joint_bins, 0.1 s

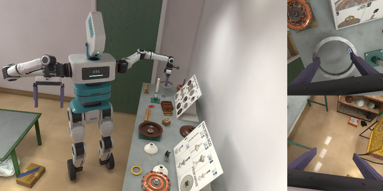R joints 114 71 -78 120 -88 106 -113, 424 -348 321, 39 -12 -91, -34 -94 -2, 128. L joints 80 130 -94 63 101 -83 -15, -40 775 108, 0 0 -100, 80 -60 0, 106. Torso joints 397. Base. Camera 1568 -385 1024, -76 43 -48, 44 89 11

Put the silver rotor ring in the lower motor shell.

128 128 128 128 128 128 128 255 125 125 133 138 128 126 136 255 128 128 128 128
